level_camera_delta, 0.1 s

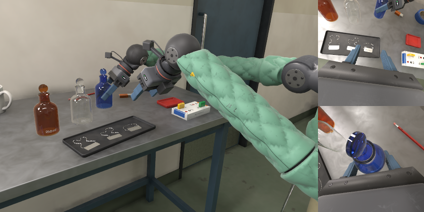R -211 323 968, -63 74 -26, -38 0 93, 69. L -34 237 727, -46 71 54, 76 0 65, 60. Camera 376, 2 35 94, 100 -5 0

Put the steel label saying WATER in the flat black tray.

R500500500500500500536 L500500500500500500500
